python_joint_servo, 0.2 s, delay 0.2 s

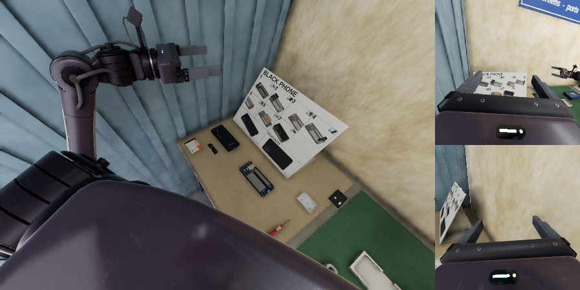R joints -42 44 48 108 -31 26 -143, 473 -472 1131, 93 36 -7, 37 -90 24, 110. L joints 0 41 42 133 -67 13 -102, 455 234 1305, 69 -72 -7, -71 -70 7, 110. Torso joints 812. Base. Head 27 56. Camera 113 32 1511, 49 25 -83, 46 -89 0
right.servo_j([-0.726, 0.765, 0.845, 1.883, -0.548, 0.461, -2.491])
right.gripper.move(0.110)
left.servo_j([-0.002, 0.721, 0.735, 2.326, -1.172, 0.225, -1.774])
left.gripper.move(0.110)
torso.move(0.812)
base.move(0.000, 0.000, 0.000)
head.move(0.475, 0.983)

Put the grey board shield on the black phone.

right.servo_j([-0.722, 0.768, 0.841, 1.881, -0.547, 0.459, -2.491])
left.servo_j([0.001, 0.723, 0.730, 2.322, -1.170, 0.223, -1.775])
